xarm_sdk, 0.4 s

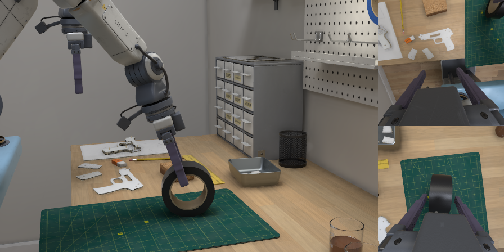R 723 -28 93, 29 -7 -95, -18 -98 1, 72. L 518 254 266, 0 0 -100, 0 -100 0, 80. Camera 504 -1028 409, 23 95 -20, 97 -23 -2
right.set_servo_cartesian([723.3, -28.4, 93.2, 179.2, -17.4, -10.2])
right.set_gripper_position(764)
left.set_servo_cartesian([518.1, 253.7, 266.0, -180.0, 0.0, 0.0])
left.set_gripper_position(850)

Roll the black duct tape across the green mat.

right.set_servo_cartesian([734.6, -27.9, 104.1, 180.0, -6.7, -9.8])
left.set_servo_cartesian([518.1, 253.6, 266.0, -180.0, 0.0, 0.0])
